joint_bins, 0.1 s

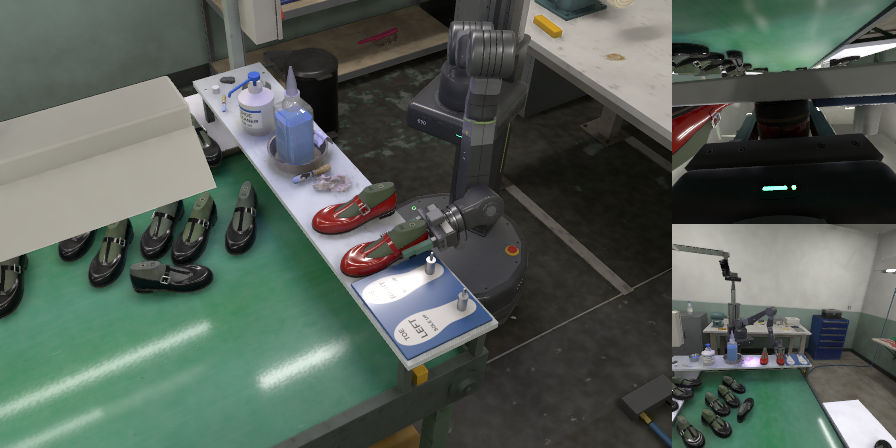R joints -30 70 93 -112 71 -16, 665 150 33, 82 -54 -20, 55 83 0, 60. Torso joints 497. Base. Camera 1737 716 1243, -59 -42 -69, -57 82 -1

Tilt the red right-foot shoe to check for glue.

128 128 128 128 127 128 203 128 128 128 128
